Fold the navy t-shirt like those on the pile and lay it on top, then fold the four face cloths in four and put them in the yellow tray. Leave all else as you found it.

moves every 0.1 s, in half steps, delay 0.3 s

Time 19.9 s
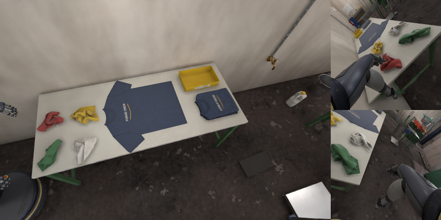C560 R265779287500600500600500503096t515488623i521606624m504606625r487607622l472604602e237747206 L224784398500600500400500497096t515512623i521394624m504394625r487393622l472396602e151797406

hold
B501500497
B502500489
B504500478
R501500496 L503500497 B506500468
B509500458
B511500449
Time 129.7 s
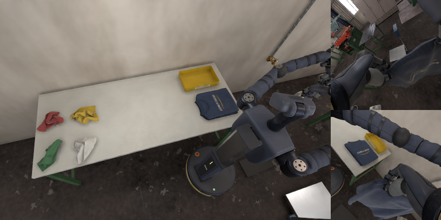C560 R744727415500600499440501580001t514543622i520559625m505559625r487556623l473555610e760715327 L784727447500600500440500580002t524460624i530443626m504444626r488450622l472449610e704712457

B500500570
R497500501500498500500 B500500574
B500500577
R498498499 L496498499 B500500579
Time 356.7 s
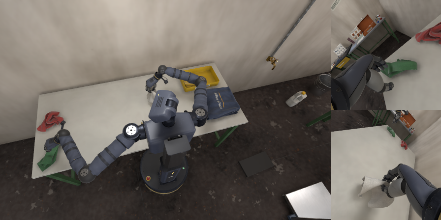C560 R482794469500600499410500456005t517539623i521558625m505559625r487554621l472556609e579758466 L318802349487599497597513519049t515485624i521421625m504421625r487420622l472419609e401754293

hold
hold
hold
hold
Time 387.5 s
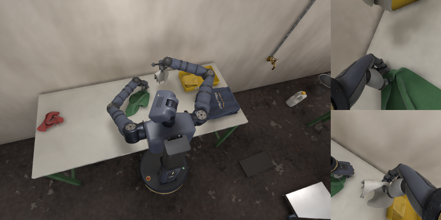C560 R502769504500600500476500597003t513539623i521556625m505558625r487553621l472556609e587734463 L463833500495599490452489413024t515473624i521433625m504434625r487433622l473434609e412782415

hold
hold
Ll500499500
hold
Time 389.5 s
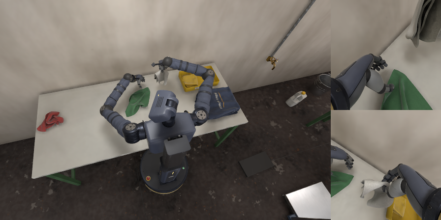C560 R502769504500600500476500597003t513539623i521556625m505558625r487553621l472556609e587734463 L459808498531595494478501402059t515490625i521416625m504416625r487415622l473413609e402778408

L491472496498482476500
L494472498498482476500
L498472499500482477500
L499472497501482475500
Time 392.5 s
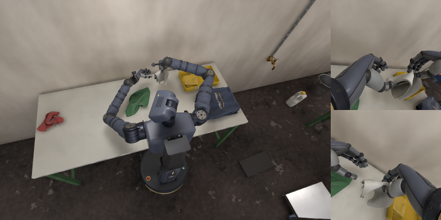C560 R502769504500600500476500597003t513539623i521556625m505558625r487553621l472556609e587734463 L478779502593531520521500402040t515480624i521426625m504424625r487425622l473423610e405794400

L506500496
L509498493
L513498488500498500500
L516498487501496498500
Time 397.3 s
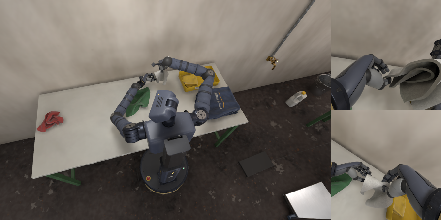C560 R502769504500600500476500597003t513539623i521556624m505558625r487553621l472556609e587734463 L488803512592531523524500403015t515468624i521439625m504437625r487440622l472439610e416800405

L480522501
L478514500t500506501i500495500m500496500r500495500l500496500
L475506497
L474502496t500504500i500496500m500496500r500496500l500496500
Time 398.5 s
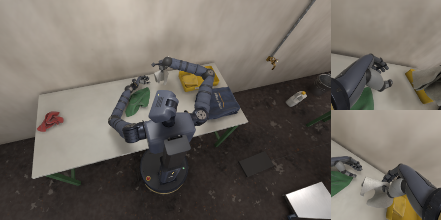C560 R502769504500600500476500597003t513539623i521556624m505558625r487553621l472556609e587734463 L472811511592531523524499403033t515477624i521429625m504429625r487428622l472427610e413802399

hold
hold
hold
hold
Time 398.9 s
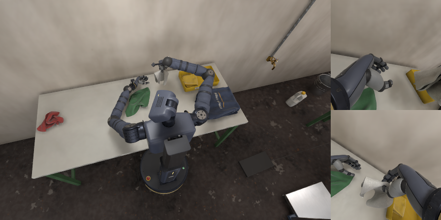C560 R502769504500600500476500597003t513539623i521556624m505558625r487553621l472556609e587734463 L470811510592531523524500403034t515478624i521428625m504428625r487428622l472426610e412802398

hold
hold
hold
hold
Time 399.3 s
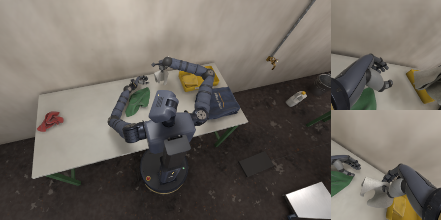C560 R502769504500600500476500597003t513539623i521556624m505558625r487553621l472556609e587734463 L470811510592531523524499403034t515478624i521428625m504428625r487428622l472426610e412802398

hold
hold
hold
hold
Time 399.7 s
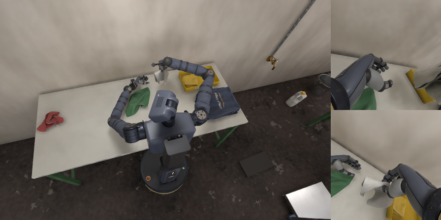C560 R502769504500600500476500597003t513539623i521556624m505558625r487553621l472556609e587734463 L470811510592531523524500403034t515478624i521428625m504428625r487428622l472426610e412802398

hold
hold
hold
hold
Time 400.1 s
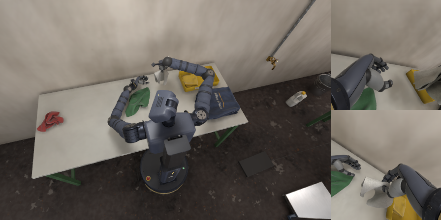C560 R502769504500600500476500597003t513539623i521556624m505558625r487553621l472556609e587734463 L470811510592531523524500403034t515478624i521428625m504428625r487428622l472426610e412802398

hold
hold
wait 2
R502500501500502500500 L500498500
R513502505500506500500 L498494499501502503500
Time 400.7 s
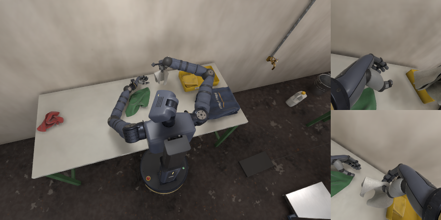C560 R502769504500600500476500597003t513539623i521556624m505558625r487553621l472556609e587734463 L470811510592531523524500403034t515478624i521428625m504428625r487428622l472426610e412802398

R528502511503510499500e517496494 L495490496500502506500t500501500i500499500m500499500r500499500l500499500
R547504518505514498500e530496490 L494486493498504510500e478476502
R561504525507518498500e537500488 L493482491498506512500t500502500i500499500
R570506529507522498500 L488480487497506514500t500501500
R576506531508524497500 L487480484498506516500t500501500i500499500m500499500r500499500l500499500
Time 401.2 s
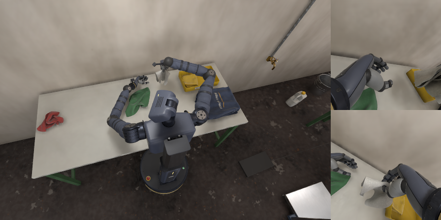C560 R506770506501600501481499598003t512539623i521556624m505558625r487553621l472556609e589733462 L470810510592534522523500403035t515478624i521428625m504428625r487427622l472426610e411801399

R579506530508524497500 L485480484498508516500t500501500
R580506531508526497500 L484482481498508516500i500499500m500499500r500498500l500498500
R580508531508526497500e537502482 L483482478498508516500t500501500i500499500m500499500
R581508529508526497500 L483486477498508516500t500502500i500499500m500499500
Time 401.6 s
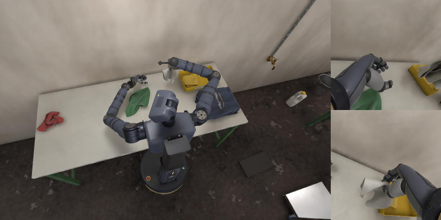C560 R522771512503600506497494600003t512539623i521556624m505558625r487553621l472556609e597734460 L467806507588544517518501402037t515479624i521427625m504427625r487426622l472425610e405795399

R579506528508524497500 L484488475498508516500i500499500
R579506528508524497500 L482490474495508518500i500499500m500499500r500499500l500499500
R580506526508526497500 L481490476497508518500i500499500m500499500
R581508524508526497500 L482494474498510516500t500501500i500499500m500498500r500499500l500498499
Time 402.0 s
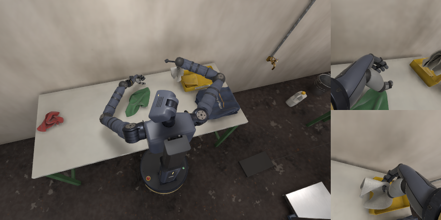C560 R540773519507599511517488598003t512539623i521556624m505558625r487553621l472556609e606736456 L463803502583555511513501401040t515481624i521426625m504426625r487425622l472423610e400790398

R583508525509524493500e523504485 L481498471497510518500i500499500m500499500
R581506524508524490500e518500487 L480496469498512523500t500502500i500499500m500499500r500499500
R579506523508524490500e518504487 L477496464499512525500i500499500l500499500
R581508524507524492500e518508487 L478498462500512523500i500499500m500499500r500498500
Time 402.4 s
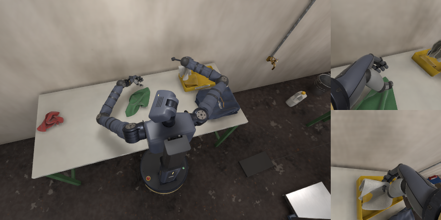C560 R558775525512598515534482592003t512540622i521556624m505558625r487553621l472556609e612739452 L459802496575566505506500400042t515482624i521425625m504424625r487424622l472422609e396786395

R581506524507524492500e515504489 L477500459500512523500i500499500
R583506523508524490500 L476502457497512525500t500501500i500498500m500499500l500499500
R581506524508524490500l501499500 L475500454497512525500m500499500
R579508523508524490500 L473500453500512523500t500502500m500498500r500499500l500498500
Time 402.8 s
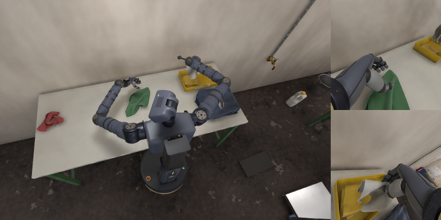C560 R577776531521596518549474583003t512540622i521556624m505558625r487553621l472556609e616739449 L453802488562579498497500400045t515483624i521424625m504423625r487423622l472421609e391781392

R581508524508524490500 L474502451500512523500m500499500
R581506524508524490500 L475504452497512525500i500499500m500499500r500499500
R581506524508524490500e497504503 L475504452497512525500
R581508524508522490500e497500501 L475504452500512523500
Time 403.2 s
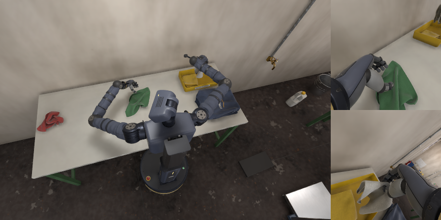C560 R595778536531593518561466572002t511540622i521556624m505558625r487553621l473555609e618741448 L447803477546589493489498401048t515484624i521422625m504422625r487422622l472419609e387776387

R581506522508520490500 L475506452500512522500
R583508523508518490500 L475508452501512520500
R589508525509518488500 L475514448504512519500
R591508524507516488500 L476520446504510517500
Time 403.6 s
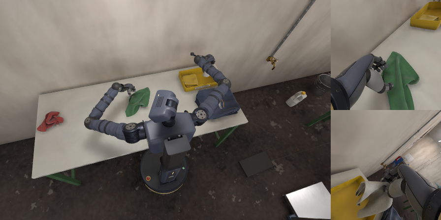C560 R613779542541590517570458558002t511540622i521556624m505558625r487553621l473555609e618742449 L441804467528595489481495402049t514485624i521421625m504421625r487421622l472419609e383772381

R588508523507514488500 L475524448504510517500
R582508520507514488500e482510513 L477528448506510517500
R572512519507514488500e474510518 L479532454507510515500
R558520516507512488500 L483536459505510515500
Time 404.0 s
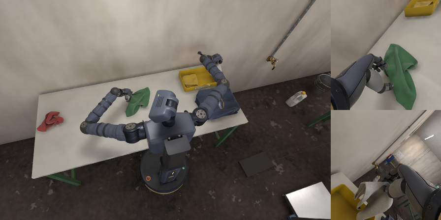C560 R634781547550585516573449546002t511540622i521556624m505559625r487553621l473555609e616745450 L435808455514599490474494404049t514485624i521421625m504421625r487421622l472419609e379769371

R544536514505510491500 L487538467505506510500
R530552511503506493500 L490536475507502505500
R519554507502504494500 L494532483506500502500
R509542504 L496524488504500501500
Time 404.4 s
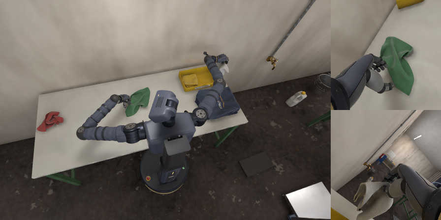C560 R649785551558580514572441536002t511540622i521556624m505559625r487553621l473555609e611748454 L430815446501600495467496406049t515485624i521421625m504421625r487421622l472419609e377767360

R504524501503502499500 L498514493
hold
hold
hold
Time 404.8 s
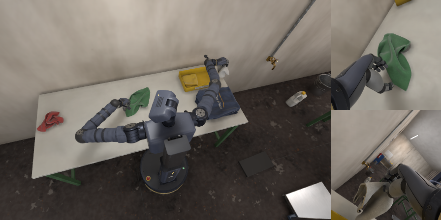C560 R653795552561578513571439534002t511540622i521556624m505559625r487553621l473555609e605755457 L429821442500600498467498406049t515485624i521421625m504421625r487421622l472419609e377766354

hold
hold
hold
hold
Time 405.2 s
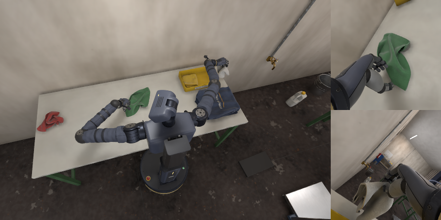C560 R653795552561578513571438533002t511540622i521556624m505559625r487553621l473555609e604756458 L429822442500600498467498406049t515485624i521421625m504421625r487421622l472419609e377766354

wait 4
R492502499499500502500
R482504497499502504500
R472506496498504506500
R466510494497504507500
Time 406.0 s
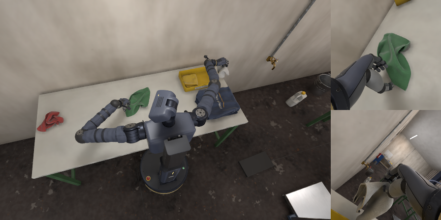C560 R653795552561578513571438533002t511540622i521556624m505559625r487553621l473555609e604756458 L429822442500600498467498406049t514485624i521421625m504421625r487421622l472419609e377766354

R460514493496504509500
R458518493496506509500
R456520492496506511500
R459520491498506512500e489494507
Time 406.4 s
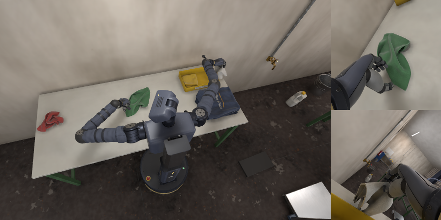C560 R646797551558581510575442532002t511540622i521556624m505559625r487553621l473555609e604756458 L429822442500600498467498406049t514485624i521421625m504421625r487421622l472419609e377766354

R459522491498504510500e492498505
R459522491499504508500e492504503
R461526490499504508500 L500500500
R461526490499504508500
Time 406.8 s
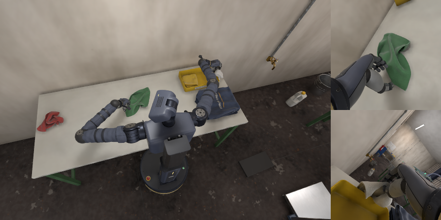C560 R637802549551586507581449530002t511540622i521556624m505559625r487553621l473555609e601756459 L429822442500600498467498406049t514485624i521421625m504421625r487421622l472419609e377766354

R461528490500504506500
R463530490500502506500
R463532490499502508500
R463532490501502509500
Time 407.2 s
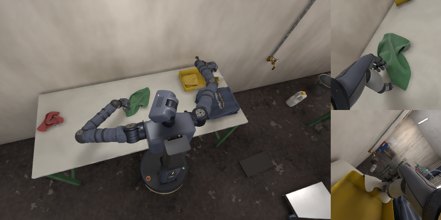C560 R628808547546589505584454528002t511540622i521556624m505558625r487553621l473555609e600757460 L429822442500600498467498406049t514485624i521421625m504421625r487421622l472419609e377766354

R466534489502502507500
R468534490503500508500
R468536490503500508500
R472534489503500508500
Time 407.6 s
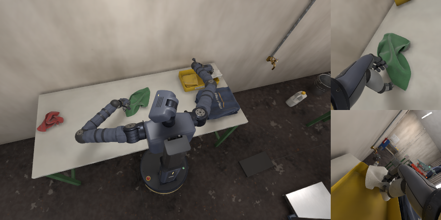C560 R619815545542591505587459527002t511540622i521556624m505558625r487553621l473555609e599760460 L429822442500600498467498406049t514485624i521421625m504421625r487421622l472419609e377766354

R473532492502498507500
R478530491
R481524495501500503500
R487518495501500503500
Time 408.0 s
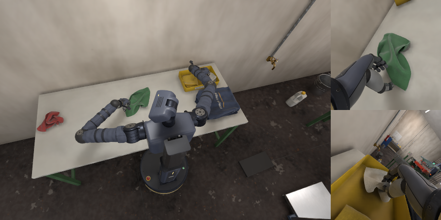C560 R612823543536593507589463526002t511540622i521556624m505558625r487553621l473555609e599763460 L429822442500600498467498406049t515485624i521421625m504421625r487421622l472419609e377766354

R494510498
Re497494501
hold
hold
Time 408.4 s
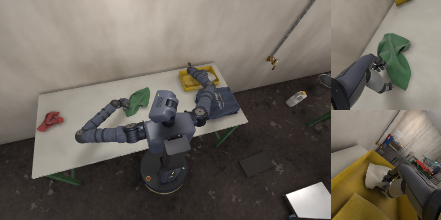C560 R609828541535593508590465526002t511540622i521556624m505558625r487553621l473555609e598766459 L429822442500600498467498406049t514485624i521421625m504421625r487421622l472419609e377766354

hold
R494504498502500501500
R490506498
R490508498
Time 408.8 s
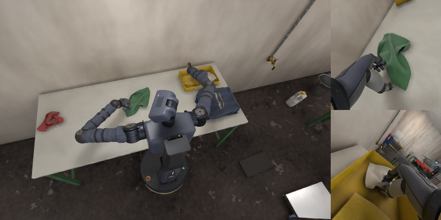C560 R609828541535593508590465526002t511540622i521556624m505558625r487553621l473555609e597765460 L429822442500600498467498406049t514485624i521421625m504421625r487421622l472419609e377766354

R489508500501500503500
R488508498
R488510498
R490510498
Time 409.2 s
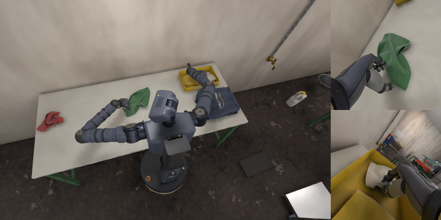C560 R607829541534594509590465526002t511540622i521556624m505558625r487553621l473555609e597766460 L429822442500600498467498406049t515485624i521421625m504421625r487421622l472419609e377766354

R490508498502500501500
hold
R498502499
hold
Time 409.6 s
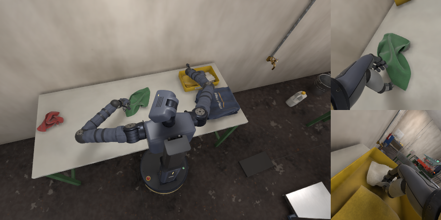C560 R605831541533594509590465526002t511540622i521556624m505558625r487553621l473555609e596767460 L429822442500600498467498406049t515485624i521421625m504421625r487421622l472419609e377766354

hold
R503502503499498504500
R509502505498498506500
R513502505498500506500
R511502504499500504500
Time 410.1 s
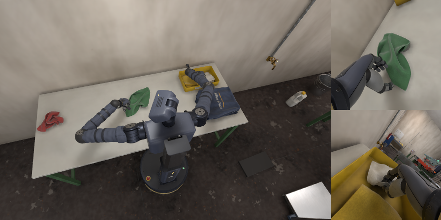C560 R604832541533594510590466526002t511540622i521556624m505558625r487554621l473555609e596767460 L429822442500600498467498406049t515485624i521421625m504421625r487421622l472419609e377766354

R509502504499500502500
hold
hold
hold
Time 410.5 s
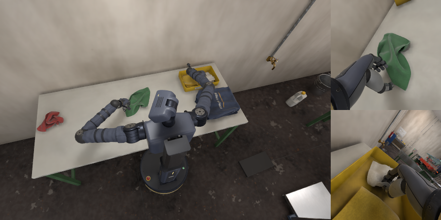C560 R606832542530595509591469527002t511540622i521556624m505558624r487553621l473555609e596767460 L429822442500600498467498406049t514485624i521421625m504421625r487421622l472419609e377766354

R500500500498500506500t505511497i499495498l500501500
R498500499496500509500t504503499i499500500m499500500r500505501l499505500
R498500499498500510500t504495502i500505501m499503501r500509501l500506500
R496498499498500512500t504491502i500507501m500504501r500509500l499508500
R496498499496500511500t503487502i500511501m500509501r500510500l500507500
